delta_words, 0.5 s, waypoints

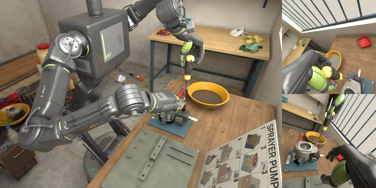R 72 435 481, 15 94 31, 83 -28 48, 46, tips 15 16 124, 24 77 126, 6 77 125, -10 40 66, -21 39 59. L 187 326 640, 0 100 0, -93 0 -37, 46, tips 15 -16 125, 21 -77 126, 4 -77 125, -12 -78 122, -28 -80 110. Base. Camera 1476, -1 60 80, 100 2 0

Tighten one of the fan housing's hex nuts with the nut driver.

R right 1 open 1t500500500i500500500m500500500r500500500l500500500 L right 0 tipaway 1 ccw 39 open 1t500500500i500500500m500500500r500500500l500500500 B500500500
